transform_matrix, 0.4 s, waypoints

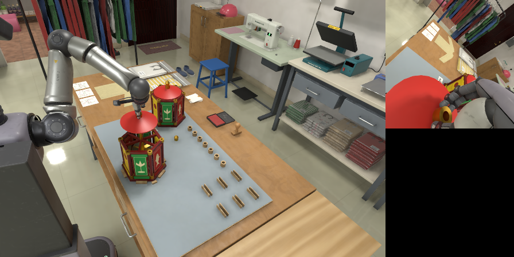R 182 -430 316, 1 0 -100, 100 -8 1, 19, tips 13 20 104, 19 50 105, 6 52 105, -8 35 47. Base. Camera -678 -357 931, 73 -27 -63, -31 -95 5
matrix: 0.083 0.996 0.011 0.182 0.997 -0.083 -0.001 -0.430 0.000 0.011 -1.000 0.316; gripper: 0.019; thumb: 0.013 0.020 0.104; index: 0.019 0.050 0.105; middle: 0.006 0.052 0.105; ring: -0.008 0.035 0.047
base: 0.000 0.000 0.000

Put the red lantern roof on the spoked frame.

matrix: 0.098 0.995 -0.001 0.167 0.995 -0.098 0.001 -0.429 0.001 -0.001 -1.000 0.295; gripper: 0.004; thumb: 0.012 0.028 0.103; index: 0.019 0.047 0.105; middle: 0.005 0.047 0.103; ring: -0.009 0.036 0.046
